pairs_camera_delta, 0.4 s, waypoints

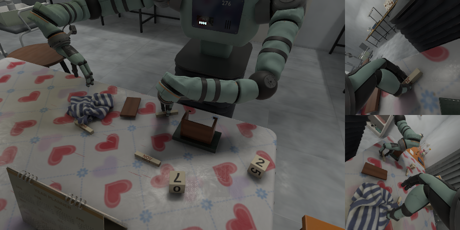R -304 -124 711, -3 75 66, 79 42 -45, 68, tips 13 -1 104, 18 80 105, 3 79 105. L -22 -13 793, -3 75 66, 26 64 -72, 10, tips 13 -27 104, 17 -48 105, 3 -49 105. Base. Camera 530, 3 -75 -66

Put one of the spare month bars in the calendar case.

R: position x=+0 y=+0 z=-1 rotation rx=+0.3 ry=+0.0 rz=+0.1 grip=+1 thumb thumb_x=+0 thumb_y=+0 thumb_z=+0 index index_x=+0 index_y=+0 index_z=+0 middle middle_x=+0 middle_y=+0 middle_z=+0 | L: position x=+21 y=-15 z=-27 rotation rx=-3.2 ry=+3.1 rz=+2.3 grip=-10 thumb thumb_x=+1 thumb_y=-10 thumb_z=-3 index index_x=+0 index_y=+8 index_z=-3 middle middle_x=+0 middle_y=+3 middle_z=-2 | base forward=+0 left=+0 turn_left=+0.0
